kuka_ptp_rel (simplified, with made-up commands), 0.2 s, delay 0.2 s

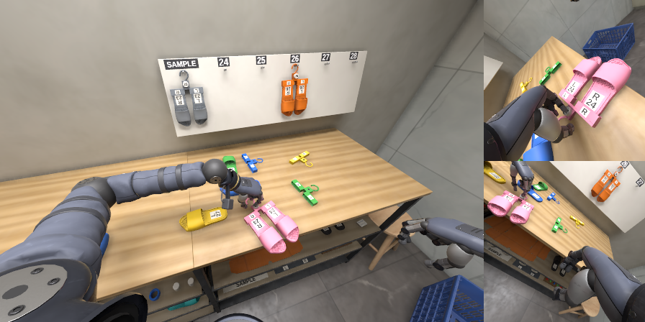R joints 67 93 -69 127 92 -50 -2, 417 -325 127, 1 2 -100, 82 57 2, 39, tips 15 20 124, 24 73 125, 6 74 125, -10 40 67, -21 39 59. L joints 56 52 -68 117 65 -54 3, 477 110 33, 7 -2 -100, -53 85 -5, 15, tips 15 -25 124, 15 -67 124, 6 -43 74, -10 -40 66, -21 -39 60. Torso joints 672. Base. Head 19 40. Camera 126 26 544, 73 25 -64, 32 -95 0

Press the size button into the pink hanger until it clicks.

R: PTP_REL {A1 0.01, A2 0.26, A3 -0.01, A4 0.16, A5 0.13, A6 0.12, A7 -0.11}
R: GRIP(38.7)
L: PTP_REL {A1 0.81, A2 -0.09, A3 0.43, A4 0.59, A5 0.48, A6 -1.05, A7 0.54}
L: GRIP(16.8)
L: SET_index({index_x -0.1, index_y -0.8, index_z 1.1})
